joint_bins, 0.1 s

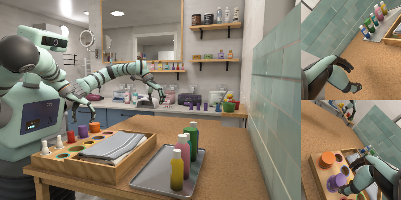R joints 132 41 -74 138 -131 103 -102, 327 29 115, 1 1 -100, 94 34 2, 54, tips 12 6 105, 18 72 106, 3 72 105. L joints 141 102 -114 110 115 -69 45, 534 349 154, 0 1 -100, -98 18 0, 42, tips 13 -12 105, 18 -66 106, 4 -67 105. Torso joints 146. Base. Camera 859 -653 307, -33 93 -14, 94 33 0

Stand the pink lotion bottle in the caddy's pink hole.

127 133 126 125 129 126 123 196 128 128 128 128 128 128 128 128 128 128 128 128 128 128 128 128 132 128 128 128 128 128 128 128 128 128 128 128 128 128
